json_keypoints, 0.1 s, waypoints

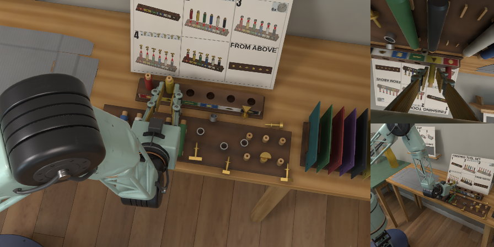R 714 -444 71, 89 14 -43, -16 99 0, 29. Base. Camera 216 -661 1278, 33 11 -94, 31 -95 0
{"arm": {"points": [607.5, -461.3, 122.4, 718.2, -468.4, 70.6, 710.5, -420.3, 70.5]}, "base": [0.0, 0.0, 0.000]}

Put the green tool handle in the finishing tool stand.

{"arm": {"points": [587.6, -459.8, 151.1, 693.2, -473.4, 90.5, 686.3, -425.2, 87.4]}, "base": [0.2, -0.6, 0.000]}
